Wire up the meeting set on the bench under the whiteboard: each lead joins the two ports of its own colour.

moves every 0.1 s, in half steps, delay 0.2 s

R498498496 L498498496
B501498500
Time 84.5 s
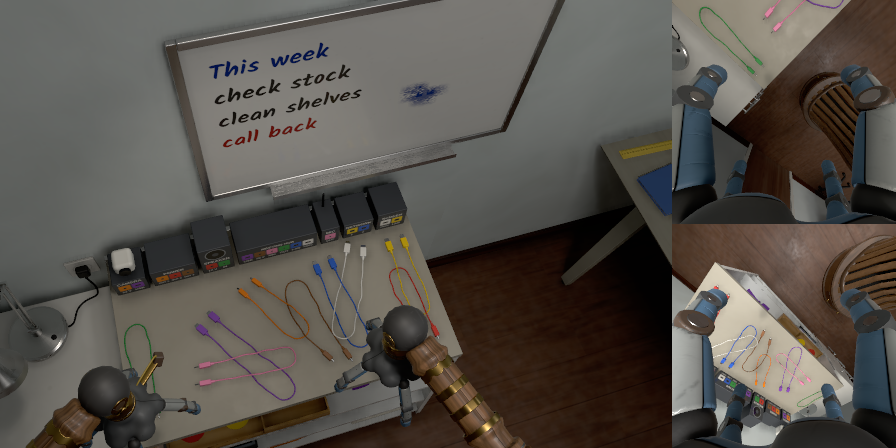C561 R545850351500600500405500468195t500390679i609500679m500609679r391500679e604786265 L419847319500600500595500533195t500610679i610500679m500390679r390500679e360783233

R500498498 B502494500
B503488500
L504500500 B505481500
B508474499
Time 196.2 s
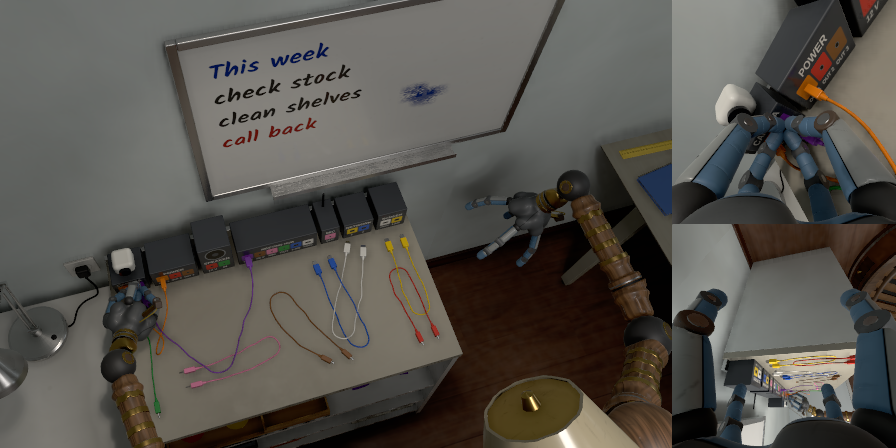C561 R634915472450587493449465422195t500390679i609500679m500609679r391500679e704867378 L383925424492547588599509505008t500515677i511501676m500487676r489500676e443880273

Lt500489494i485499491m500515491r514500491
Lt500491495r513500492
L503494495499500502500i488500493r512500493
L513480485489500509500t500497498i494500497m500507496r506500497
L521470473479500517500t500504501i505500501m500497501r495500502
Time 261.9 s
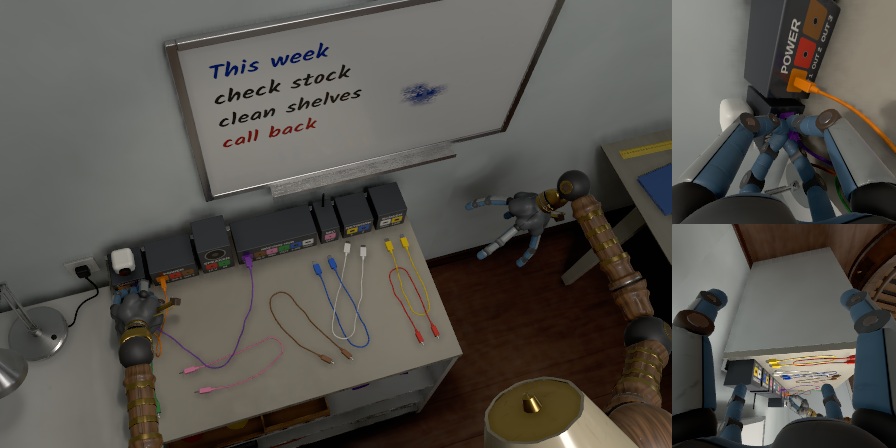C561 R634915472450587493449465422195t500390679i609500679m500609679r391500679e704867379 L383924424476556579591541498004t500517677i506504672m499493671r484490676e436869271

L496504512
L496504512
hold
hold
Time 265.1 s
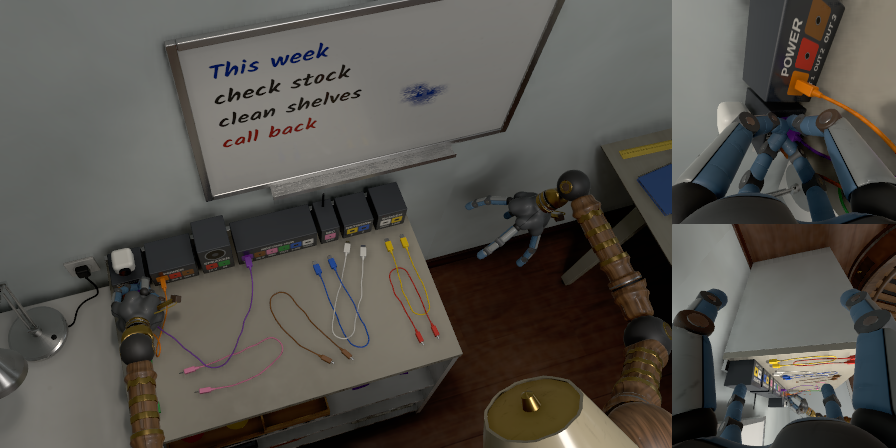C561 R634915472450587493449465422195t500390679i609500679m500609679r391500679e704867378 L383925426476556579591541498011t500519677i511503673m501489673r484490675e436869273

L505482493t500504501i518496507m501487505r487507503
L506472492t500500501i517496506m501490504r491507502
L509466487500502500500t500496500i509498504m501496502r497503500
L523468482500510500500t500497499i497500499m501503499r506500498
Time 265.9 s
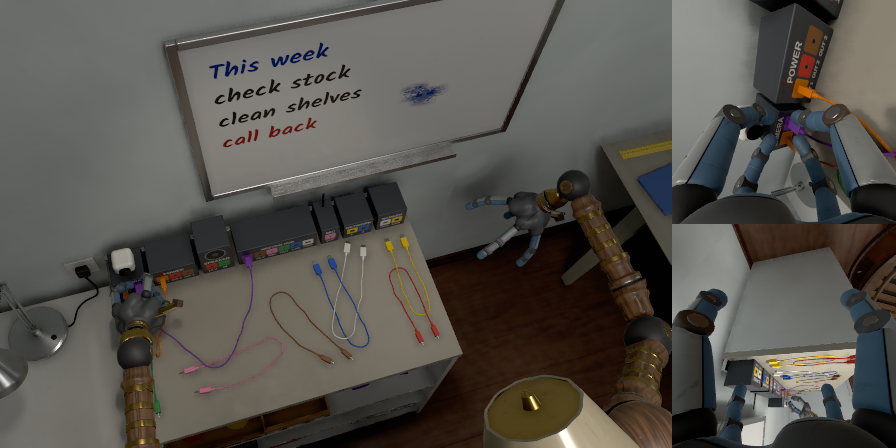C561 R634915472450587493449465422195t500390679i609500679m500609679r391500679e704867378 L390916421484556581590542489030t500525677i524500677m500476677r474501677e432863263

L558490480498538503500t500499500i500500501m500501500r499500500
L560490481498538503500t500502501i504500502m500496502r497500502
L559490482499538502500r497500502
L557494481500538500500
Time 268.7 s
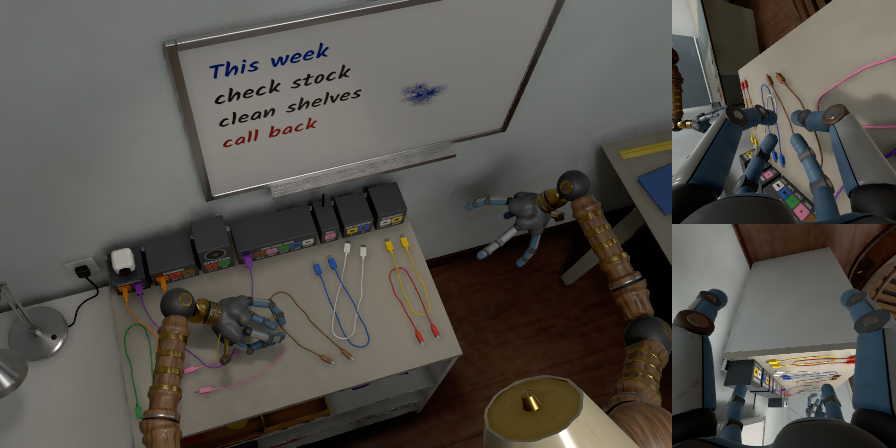C561 R634915472450587493449465422195t500390679i609500679m500609679r391500679e704867378 L484915393579561493452554430035t500527679i527500679m500473679r473500679e435860294

L562512485502536501500
L562516485503534500500e523500555
L557518484503530500500e522500549
L545520485503524500500
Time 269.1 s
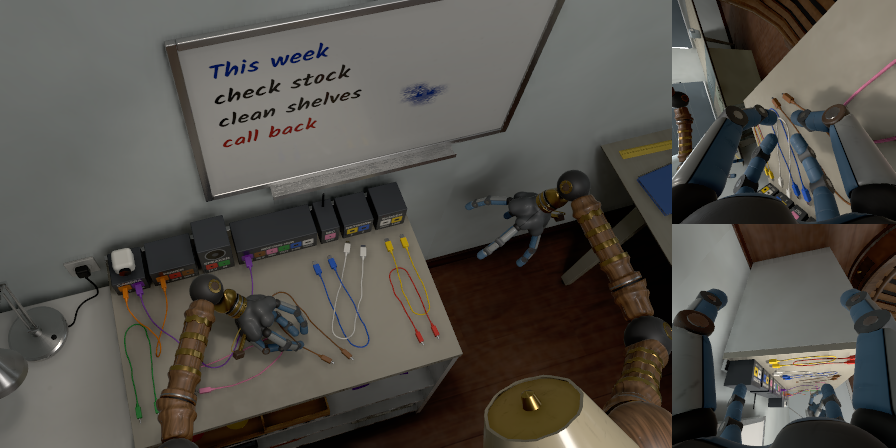C561 R634915472450587493449465422195t500390679i609500679m500609679r391500679e704867378 L498918389574561473436555447035t500527679i527500679m500473679r473500679e439860305

L532522489503516500500
L519514494500508500500
L508506496
hold
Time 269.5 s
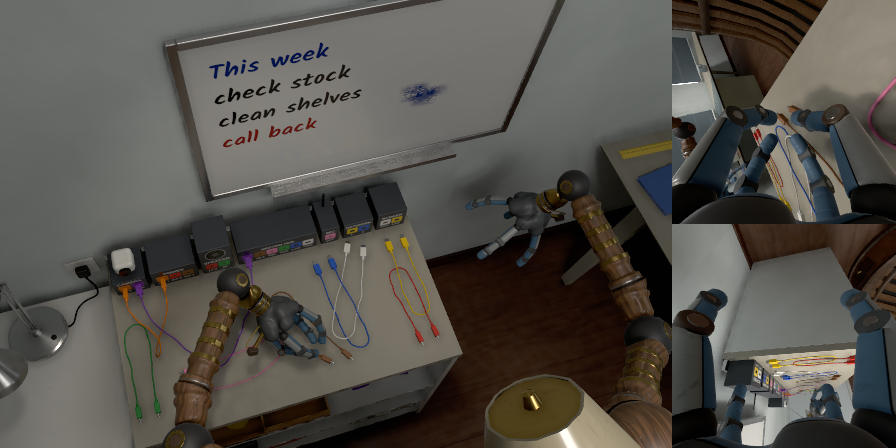C561 R634915472450587493449465422195t500390679i609500679m500609679r391500679e704867378 L506922387570561464429555456035t500527679i527500679m500473679r473500679e442862310

hold
hold
L514512490
L530526482503500500500
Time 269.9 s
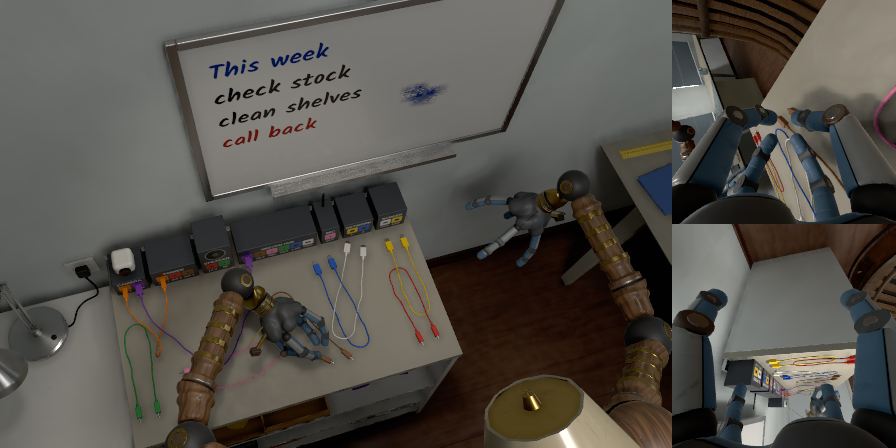C561 R634915472450587493449465422195t500390679i609500679m500609679r391500679e704867378 L506923387570561464429555456035t500527679i527500679m500473679r473500679e442862310

L531530480
L522528486
L511524491e508508503
L505518496e504502505
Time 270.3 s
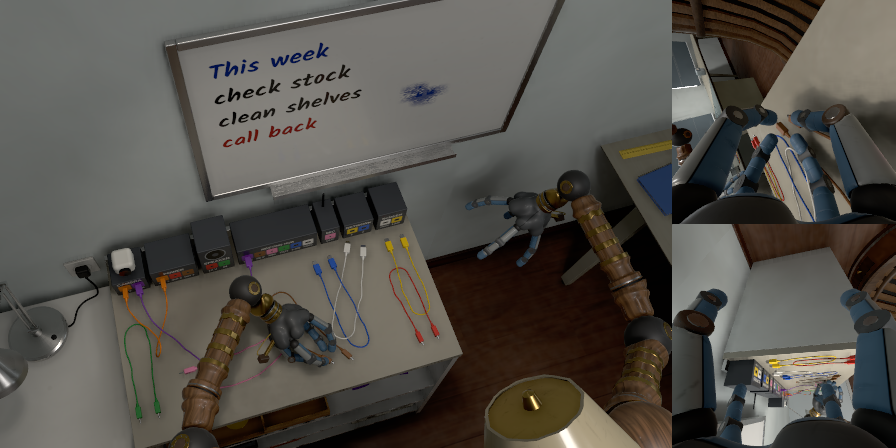C561 R634915472450587493449465422195t500390679i609500679m500609679r391500679e704867378 L512929384570562465429556457035t500527679i527500679m500473679r473500679e444867307

L501508498
Lt500498500i498500500m500502500r502500500
L500504497t500496501i495500500m500505500r504501501
hold
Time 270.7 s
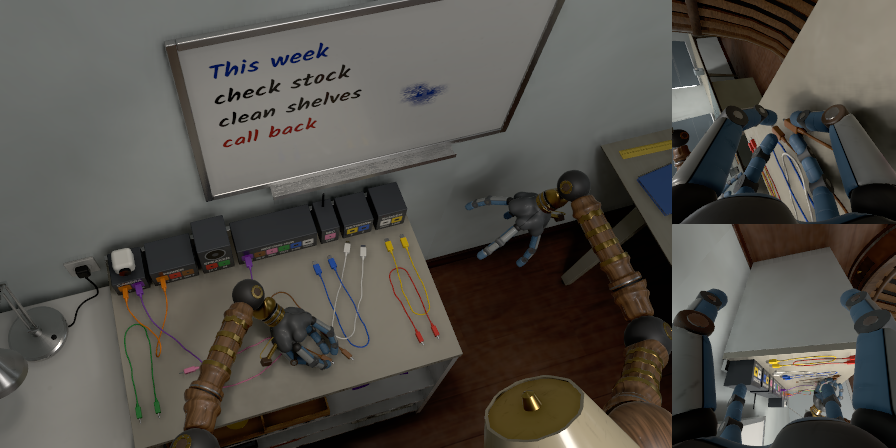C561 R634915472450587493449465422195t500390679i609500679m500609679r391500679e704867378 L513931383570562465429556457033t500526678i527500679m500473679r474499678e444867307

L500504497t500496501i495500500m500505500r504501500
Lt500496500i495500500m500505500r505501500
L501502498t500500499i499500499m500501499r502501499
L502502497t500497498i495500497m500505497r507502497
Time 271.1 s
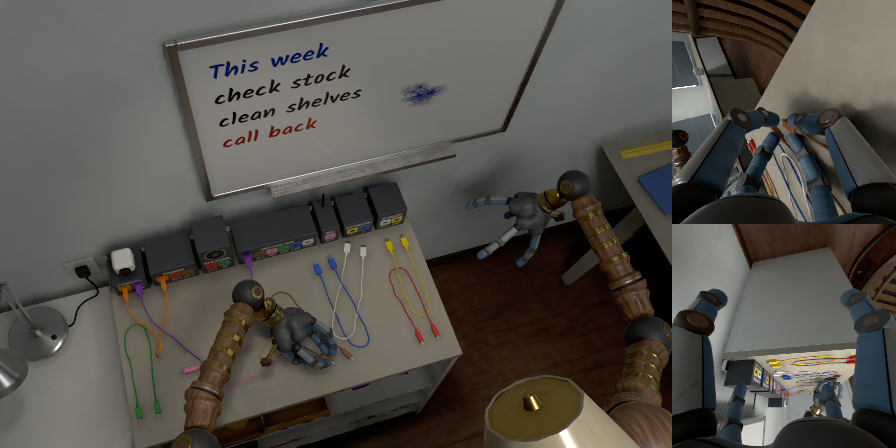C561 R634915472450587493449465422195t500390679i609500679m500609679r391500679e704867378 L512932384570562465429556457020t500519679i520500679m500479679r479498679e444867307

Lt500494496i490500494m500510494r511502493
L500500497t500492496i488500493m500512493r514502492
L500494497t500494497i493500496m500507496r510503494
L500486497t500497499i502500501m500498501r504506499
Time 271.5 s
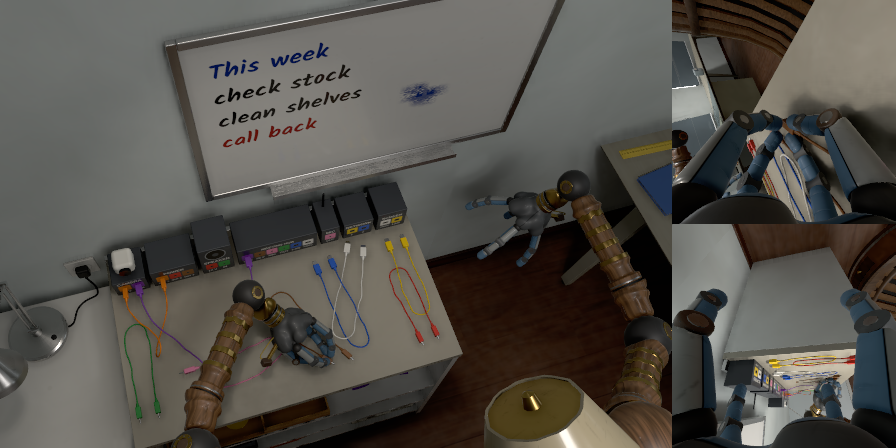C561 R634915472450587493449465422195t500390679i609500679m500609679r391500679e704867378 L513932383570562465429556457010t500518677i511501673m500488673r483496676e444868307

L500478497t500498500i504499503m501496503r502507500
L498474499t500498499
L500472500
L501474498
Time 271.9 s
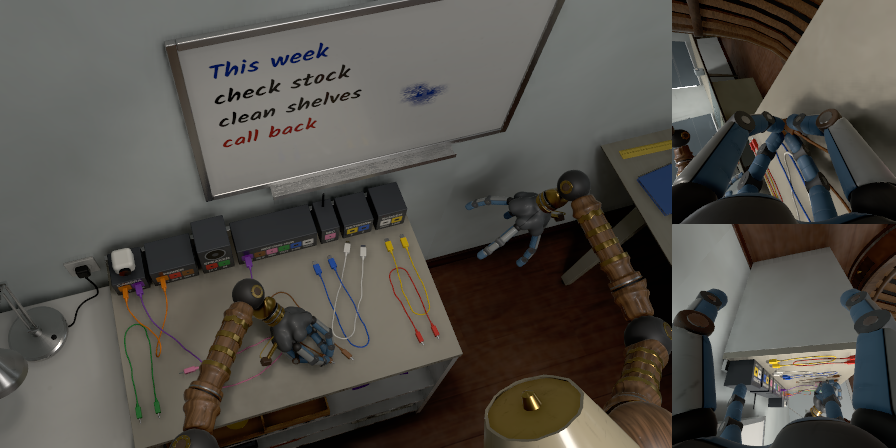C561 R634915472450587493449465422195t500390679i609500679m500609679r391500679e704867378 L513928383570562465429556457014t500519678i514500675m500485675r481498678e443866307

L500484497
L500492497
hold
hold
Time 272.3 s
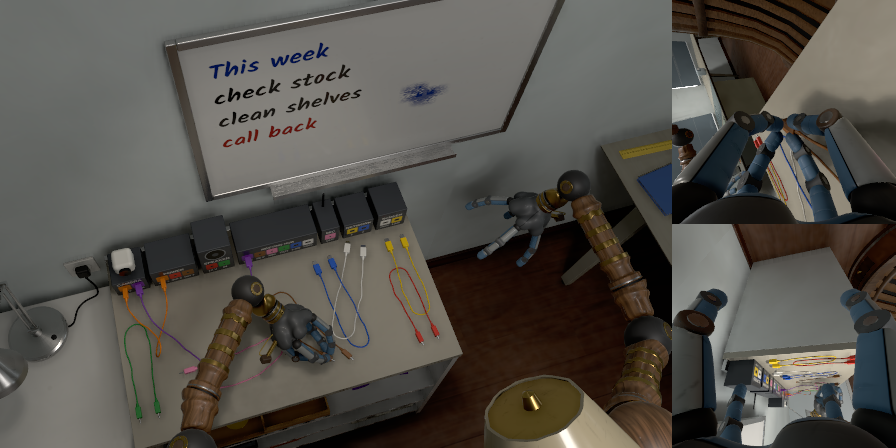C561 R634915472450587493449465422195t500390679i609500679m500609679r391500679e704867378 L513925383570562465429556457015t500520678i515500676m500485676r481498678e443865307

hold
L503476502500494500500t500494497i497500498m500504498r508505496e494488501
L507450505500490500500t500491496i493500496m500507496r512505494e488480496
L510436507500488500500t500491495i493500496r512505493e486480495
L515428510500486500500i494500497m500505497r512506493e486482495
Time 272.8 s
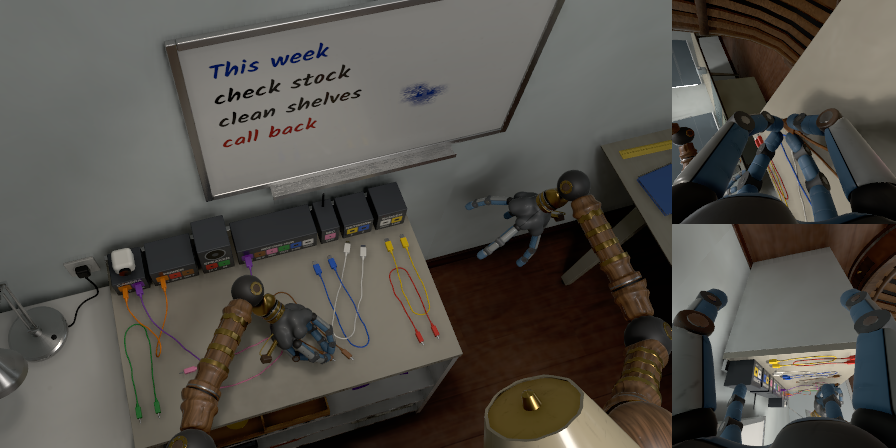C561 R634915472450587493449465422195t500390679i609500679m500609679r391500679e704867378 L513919384572562467431556454012t500519678i512500674m500488675r482498678e441863306

L520418517501482498500t500491495i494499497m501506497r513507492e486480495
L525414520501480498500i495499497m501505497r513508493e488478496
L527410524500478497500t500489494i493499495m501508495r516508491e489476502
L530410523498476496500t500487493i490498494m501510494r519508489e490478503
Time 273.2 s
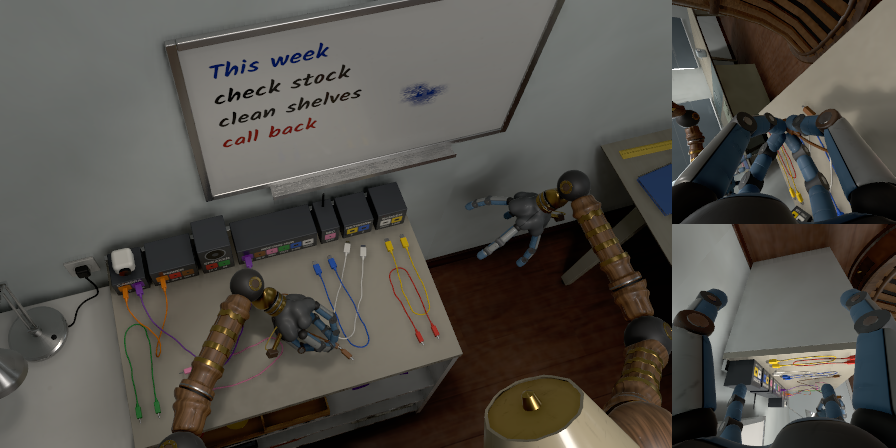C561 R634915472450587493449465422195t500390679i609500679m500609679r391500679e704867378 L517904388575562476436556447008t500518677i509502673m499490673r483497677e437858303

L532410525499476494500t500485492i488498492m502512492r522509487e492482501
L532410527500474490500t500484490i486498490m502514490r524509484e493486500
L530412526499472487500t500482489i484497489m502516489r527510482e496496495
L530410523501472484500e497500490
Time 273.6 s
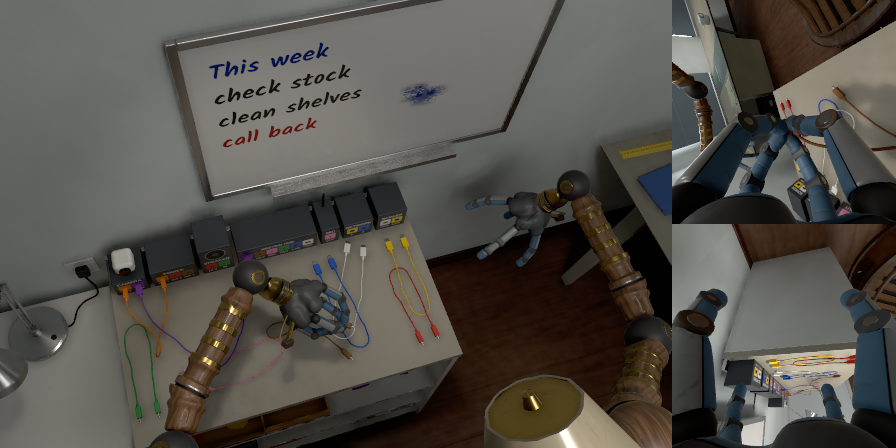C561 R634915472450587493449465422195t500390679i609500679m500609679r391500679e704867378 L524884394579560489448556436005t500516677i508503672m498492672r483496677e434852303

L528410519503472482500e495500487
L523410516502470480500e495504482
L516412511503470478500e496510475
L511414508505472479500e495512469
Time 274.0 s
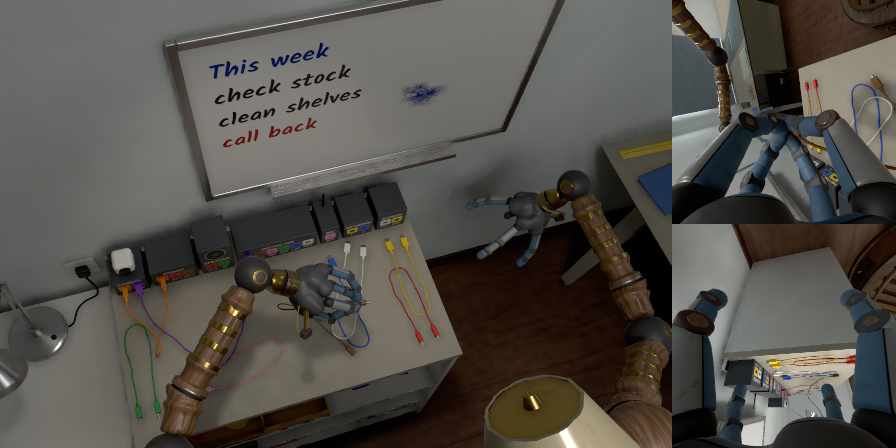C561 R634915472450587493449465422195t500390679i609500679m500609679r391500679e704867378 L532861401586550510473561426004t500516677i507503671m497493671r483496677e433851300

L506416502506472477500e496514468
L504414498506472477500
L501414496508472479500
L499414494510472478500e496508463
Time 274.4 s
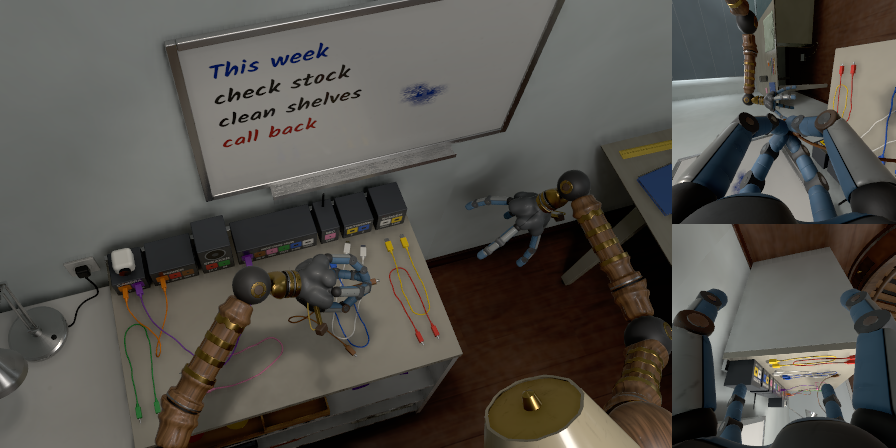C561 R634915472450586493449465422195t500390679i609500679m500609679r391500679e704867378 L534844403588537528497566425004t500516677i507503671m497493671r483496677e431853292

L499414494510472478500e492498465
L499408494511472481500r527511482e487488469
L501406496513472482500e484472477
L501404496511474484500e479450481
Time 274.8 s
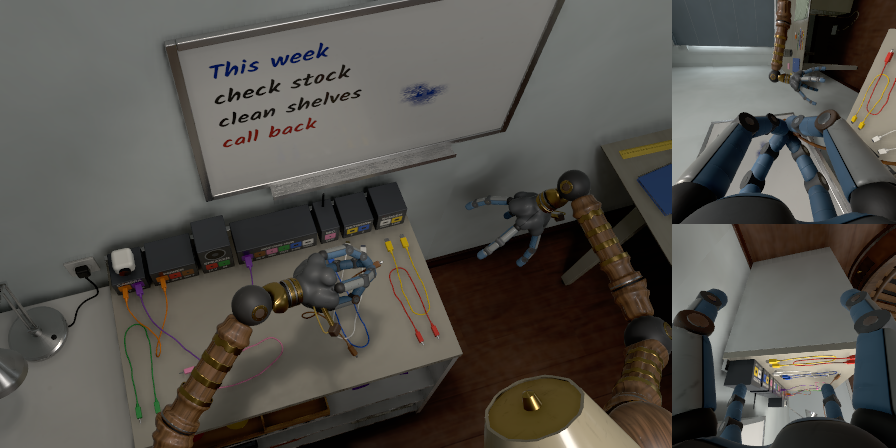C561 R634915472450587493449465422195t500390679i609500679m500609679r391500679e704867378 L534824403585521549523569431004t500516677i507503671m497493671r483496677e428850284

L502406494509476487500e476430486
L502412494510478490500e476416488
L502422494509482491500e481418492
L501432496506486495500r527512482e488432499
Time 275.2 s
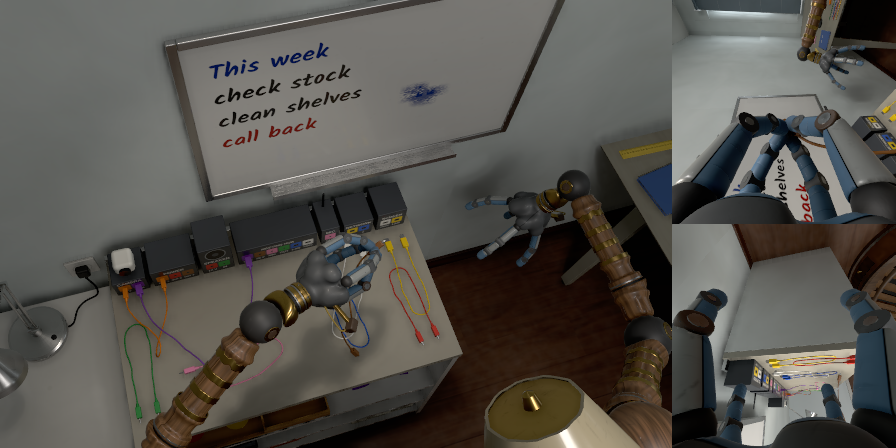C561 R634915472450587493449465422195t500390679i609500679m500609679r391500679e704867378 L534803403575509566542570443004t500516677i507503671m497493671r483496677e422834280

L501442498502490497500e493452507
L501454498502492497500e498472510
L500474497
hold
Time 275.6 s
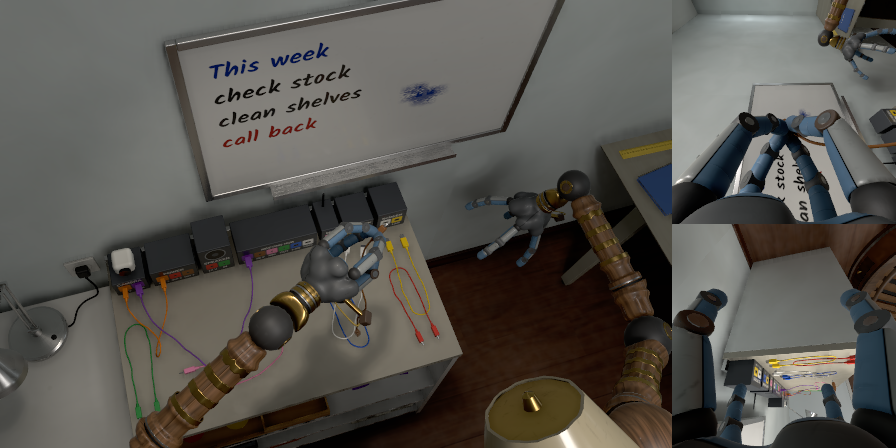C561 R634915472450587493449465422195t500390679i609500679m500609679r391500679e704867379 L534787404567504574551570450004t500516677i507503671m497493671r483496677e420821280

hold
hold
hold
Lr527513482
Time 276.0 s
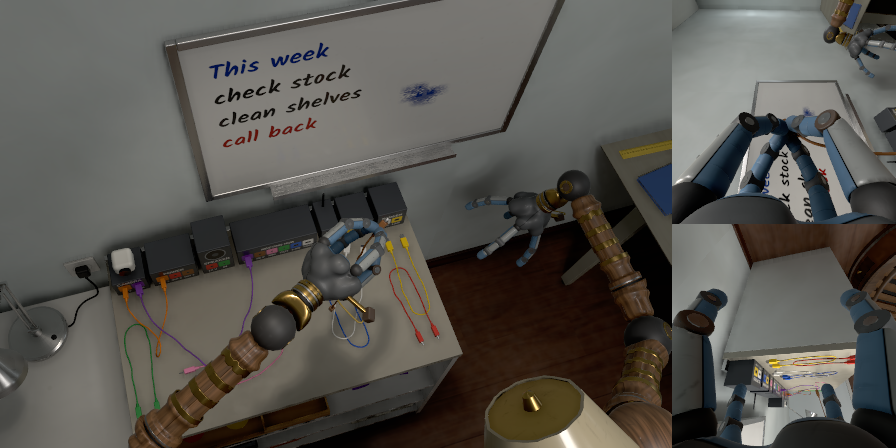C561 R634915472450587493449465422195t500390679i609500679m500609679r391500679e704867378 L534786403567503574551570451004t500516677i507503671m497493671r483496677e420821280

L501500496
hold
L500500497
L501500498
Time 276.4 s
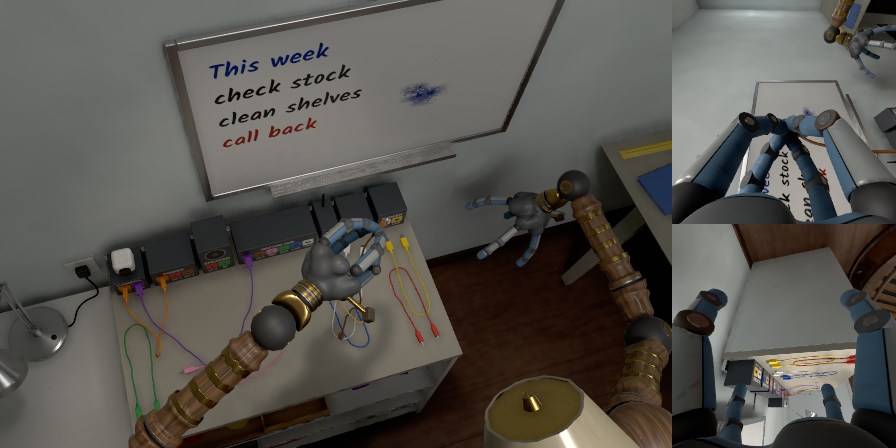C561 R634915472450587493449465422195t500390679i609500679m500609679r391500679e704867378 L534786403567503574551570451004t500516677i507503671m497493671r483496677e420821280

hold
hold
hold
Lr527514482
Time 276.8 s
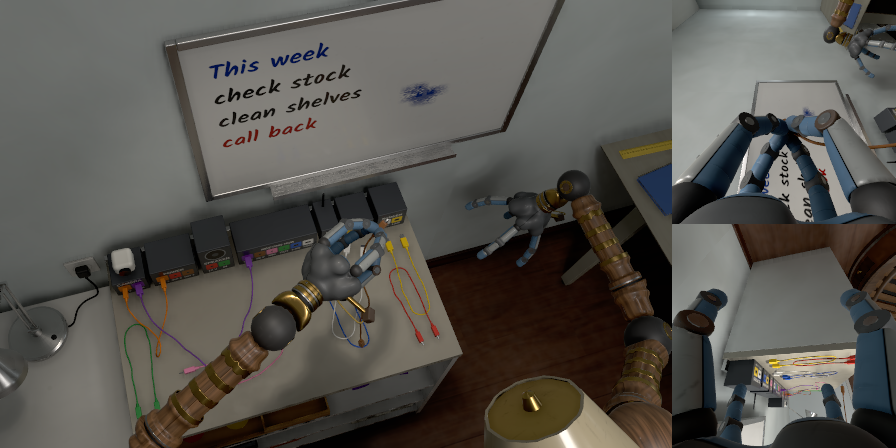C561 R634915472450587493449465422195t500390679i609500679m500609679r391500679e704867378 L534787403567503574551570451004t500516677i507503671m497493671r483496677e420822280

hold
hold
hold
hold
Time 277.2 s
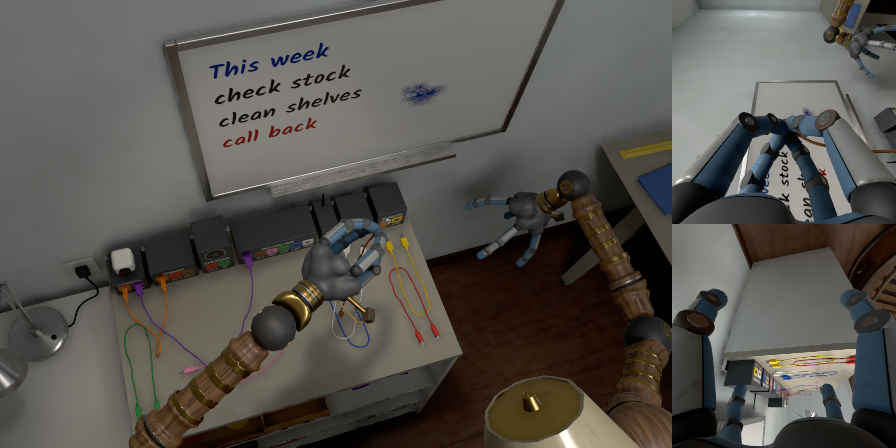C561 R634915472450587493449465422195t500390679i609500679m500609679r391500679e704867378 L534786403567503574551570451004t500516677i507503671m497493671r483496677e420822280

hold
hold
hold
hold
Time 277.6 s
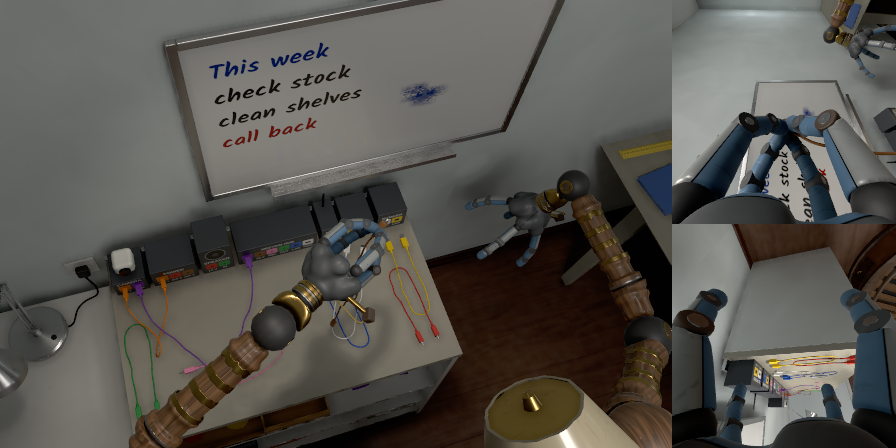C561 R634915472450587493449465422195t500390679i609500679m500609679r391500679e704867378 L534786403567503574551570451004t500516677i507503671m497493671r483496677e420822280

hold
hold
hold
hold
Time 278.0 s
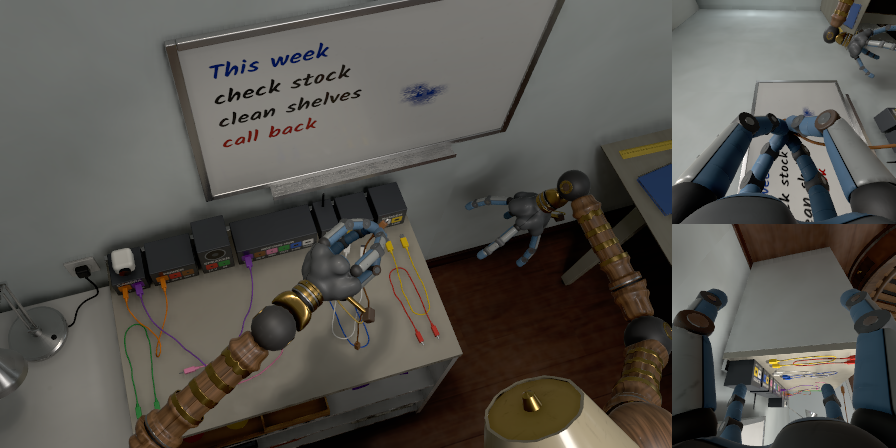C561 R634915472450587493449465422195t500390679i609500679m500609679r391500679e704867378 L534786403567503574551570451004t500516677i507503671m497493671r483496677e420822280

hold
hold
hold
hold
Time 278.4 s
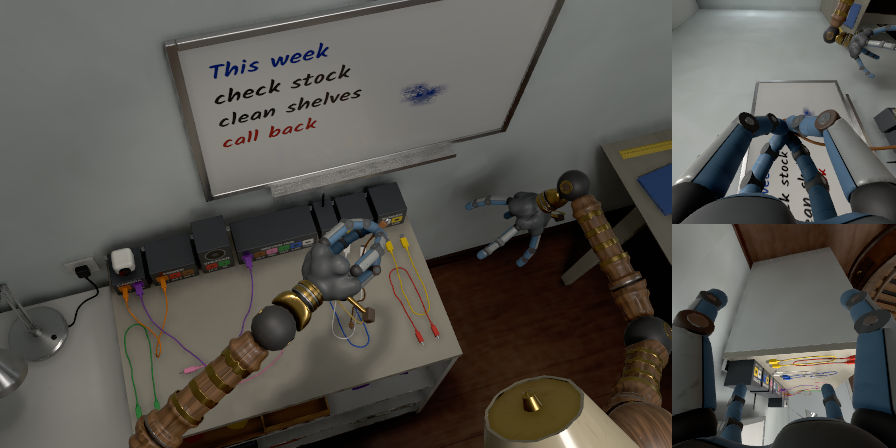C561 R634915472450587493449465422195t500390679i609500679m500609679r391500679e704867378 L534786403567503574551570451004t500516677i507503671m497493671r483496677e420822280

hold
hold
Lr526515482
hold
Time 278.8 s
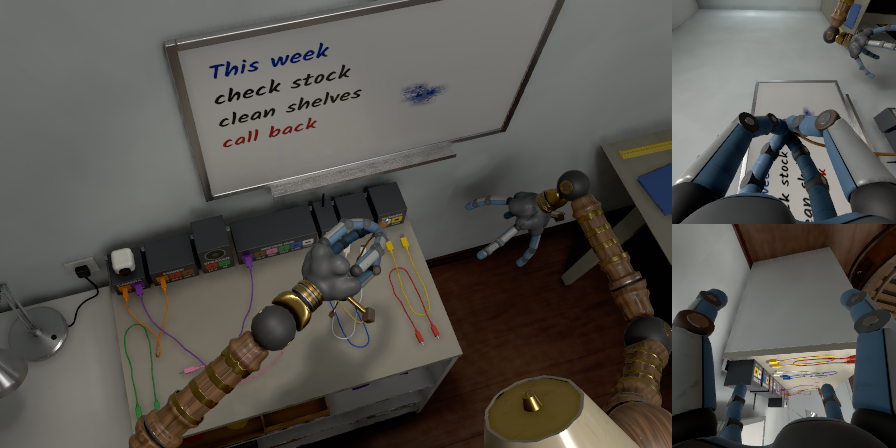C561 R634915472450587493449465422195t500390679i609500679m500609679r391500679e704867378 L534786403567503574551570451004t500516677i507503671m497493671r483496677e420822280

hold
hold
hold
hold
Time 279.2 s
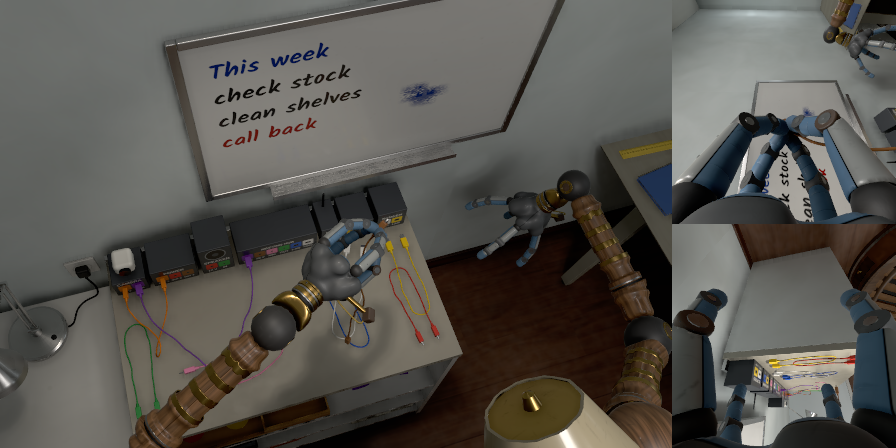C561 R634915472450587493449465422195t500390679i609500679m500609679r391500679e704867378 L534786403567503574551570451004t500516677i507503671m497493671r483496677e420822280

hold
hold
hold
hold
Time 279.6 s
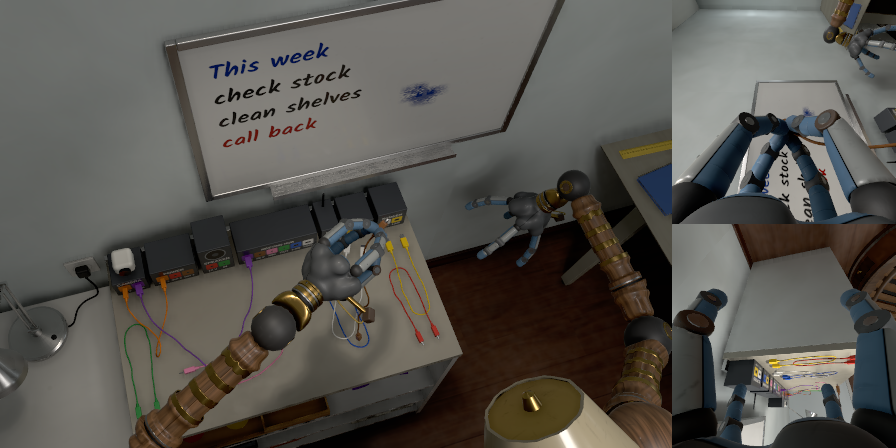C561 R634915472450587493449465422195t500390679i609500679m500609679r391500679e704867378 L534786403567503574551570451004t500516677i507503671m497493671r483496677e420822280

hold
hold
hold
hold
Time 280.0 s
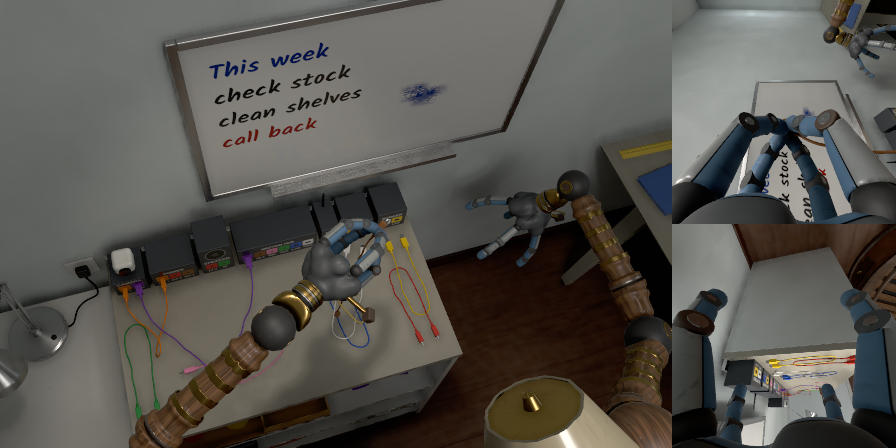C561 R634915472450587493449465422195t500390679i609500679m500609679r391500679e704867378 L534786403567503574551570451004t500516677i507503671m497493671r483496677e420822280

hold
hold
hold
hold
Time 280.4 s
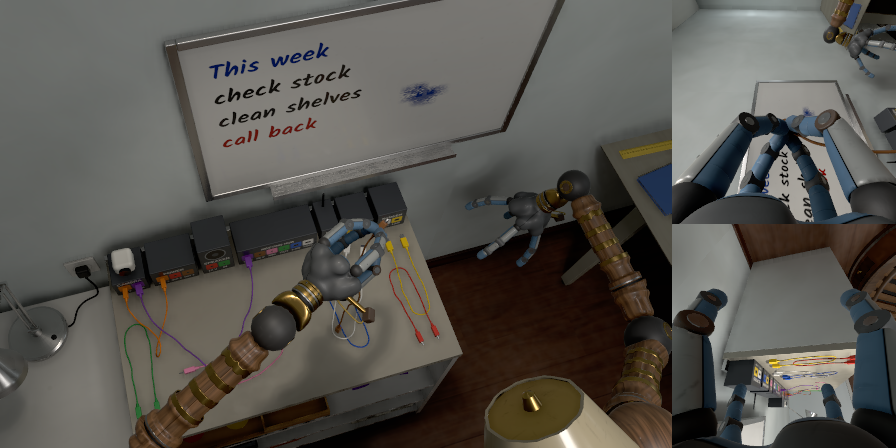C561 R634915472450587493449465422195t500390679i609500679m500609679r391500679e704867378 L534786403567503574551570451004t500516677i507503671m497493671r483496677e420822280

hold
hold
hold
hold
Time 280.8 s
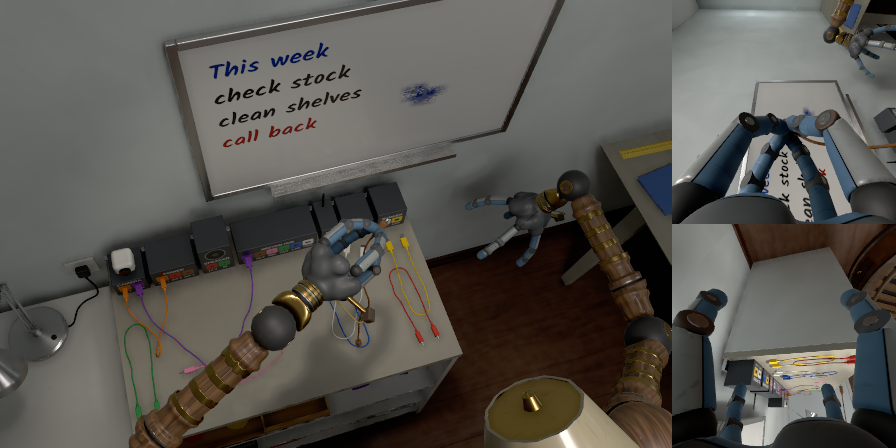C561 R634915472450587493449465422195t500390679i609500679m500609679r391500679e704867378 L534786403567503574551570451004t500516677i507503671m497493671r483496677e420822280

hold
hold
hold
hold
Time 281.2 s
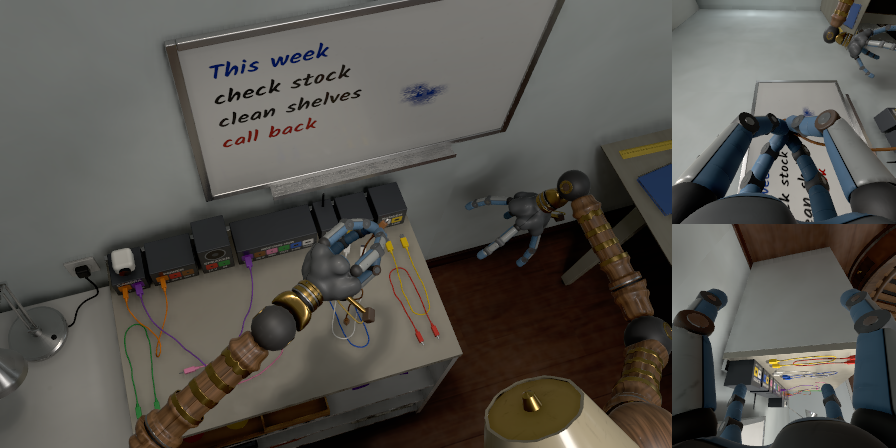C561 R634915472450587493449465422195t500390679i609500679m500609679r391500679e704867378 L534786403567503574551570451004t500516677i507503671m497493671r483496677e420822280

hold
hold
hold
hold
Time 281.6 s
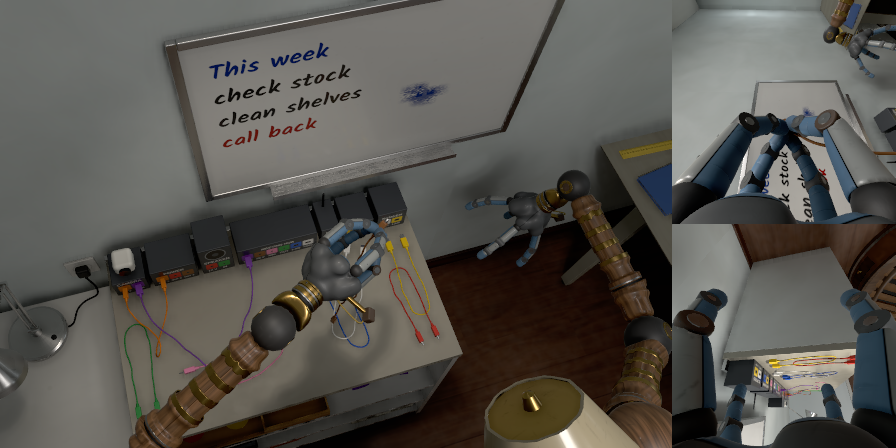C561 R634915472450587493449465422195t500390679i609500679m500609679r391500679e704867378 L534786403567503574551570451004t500516677i507503671m497493671r483496677e420822280

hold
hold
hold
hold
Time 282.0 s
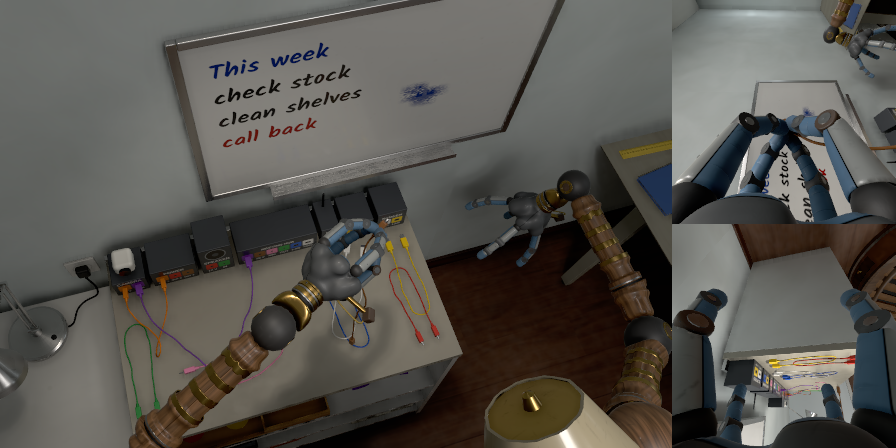C561 R634915472450587493449465422195t500390679i609500679m500609679r391500679e704867378 L534786403567503574551570451004t500516677i507503671m497493671r483496677e420822280

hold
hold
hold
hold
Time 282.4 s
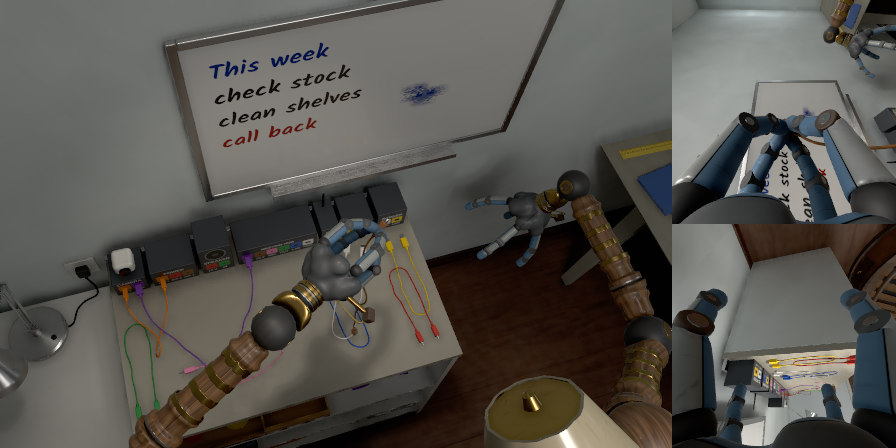C561 R634915472450587493449465422195t500390679i609500679m500609679r391500679e704867378 L534786403567503574551570451004t500516677i507503671m497493671r483496677e420822280

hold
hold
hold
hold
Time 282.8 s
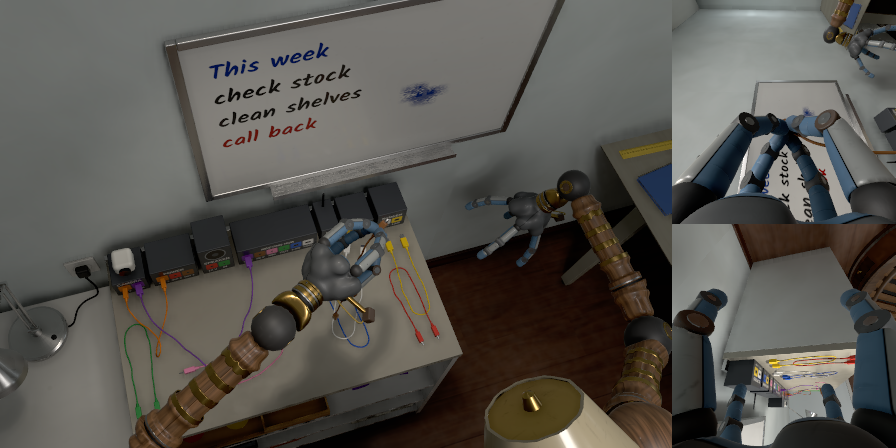C561 R634915472450587493449465422195t500390679i609500679m500609679r391500679e704867378 L534786403567503574551570451004t500516677i507503671m497493671r483496677e420822280

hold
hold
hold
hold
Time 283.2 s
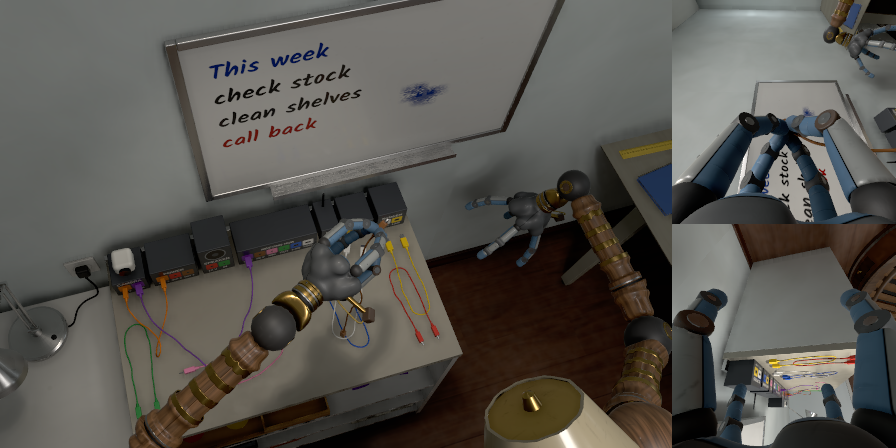C561 R634915472450587493449465422195t500390679i609500679m500609679r391500679e704867378 L534786403567503574551570451004t500516677i507503671m497493671r483496677e420822280

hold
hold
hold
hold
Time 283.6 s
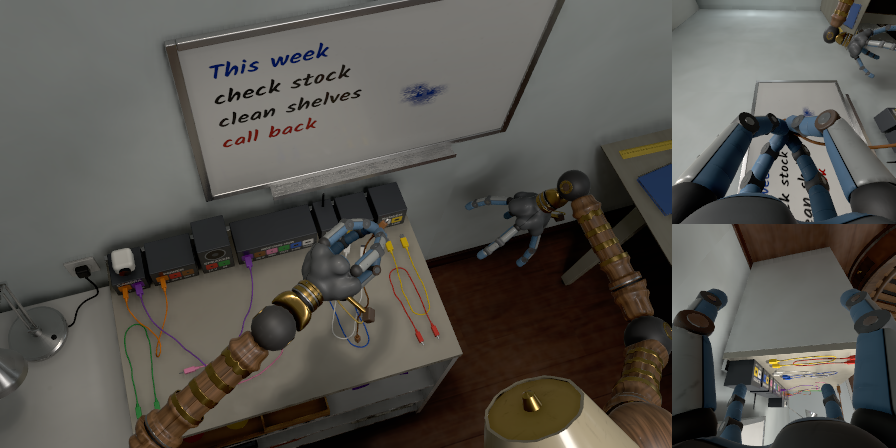C561 R634915472450587493449465422195t500390679i609500679m500609679r391500679e704867378 L534786403567503574551570451004t500516677i507503671m497493671r483496677e420822280

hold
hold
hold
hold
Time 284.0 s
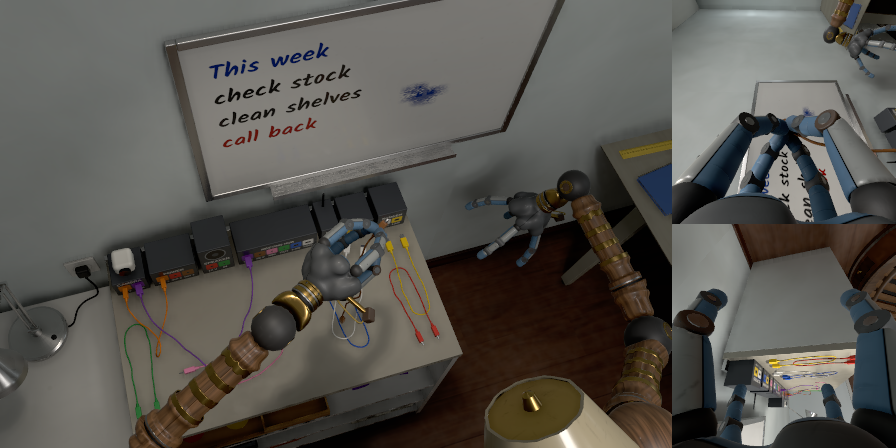C561 R634915472450587493449465422195t500390679i609500679m500609679r391500679e704867378 L534786403567503574551570451004t500516677i507503671m497493671r483496677e420822280

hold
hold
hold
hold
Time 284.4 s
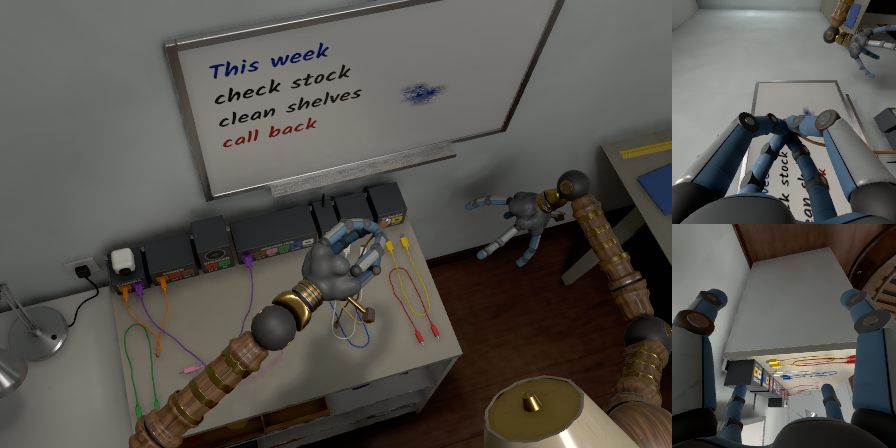C561 R634915472450587493449465422195t500390679i609500679m500609679r391500679e704867378 L534786403567503574551570451004t500516677i507503671m497493671r483496677e420822280

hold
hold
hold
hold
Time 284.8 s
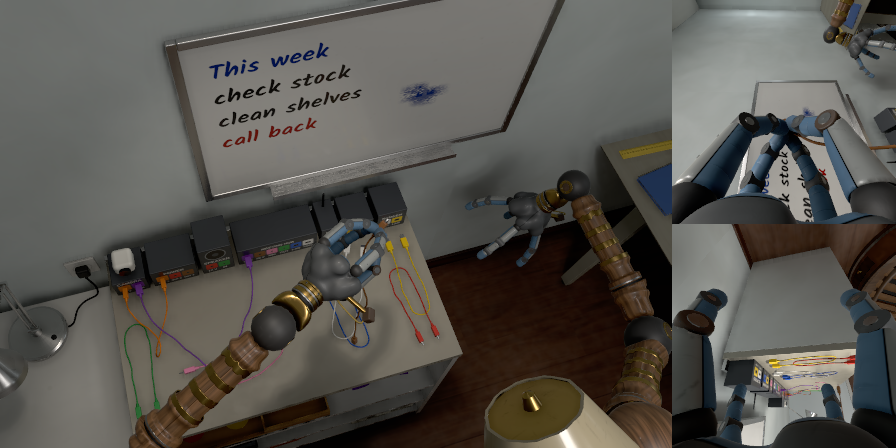C561 R634915472450587493449465422195t500390679i609500679m500609679r391500679e704867378 L534786403567503574551570451004t500516677i507503671m497493671r483496677e420822280

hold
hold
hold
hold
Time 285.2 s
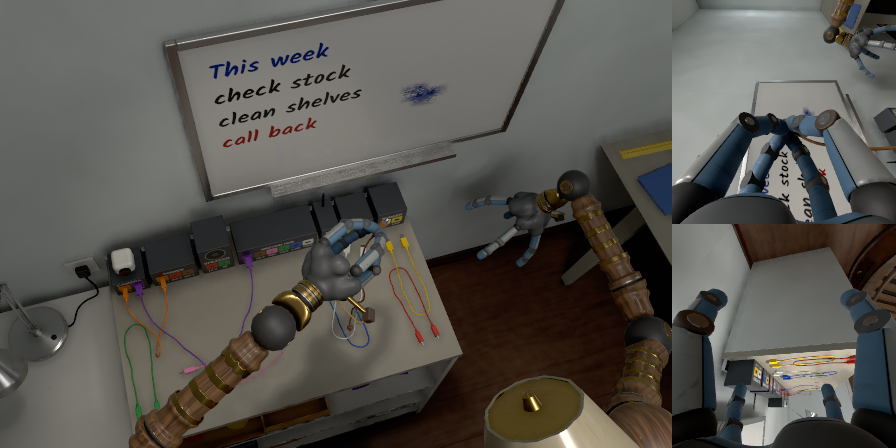C561 R634915472450587493449465422195t500390679i609500679m500609679r391500679e704867378 L534786403567503574551570451004t500516677i507503671m497493671r483496677e420822280

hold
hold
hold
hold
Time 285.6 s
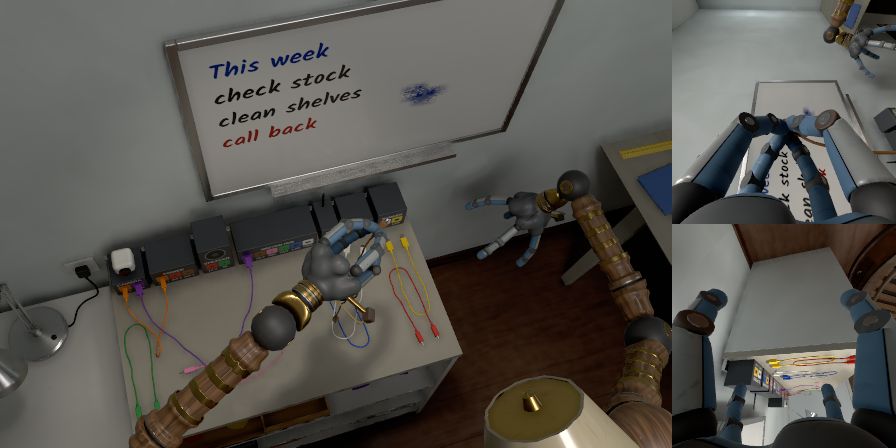C561 R634915472450587493449465422195t500390679i609500679m500609679r391500679e704867378 L534786403567503574551570451004t500516677i507503671m497493671r483496677e420822280

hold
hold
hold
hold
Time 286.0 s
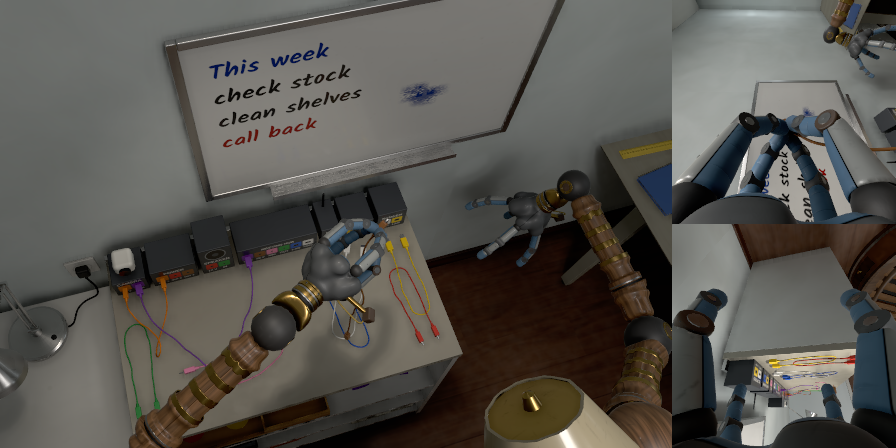C561 R634915472450587493449465422195t500390679i609500679m500609679r391500679e704867378 L534786403567503574551570451004t500516677i507503671m497493671r483496677e420822280

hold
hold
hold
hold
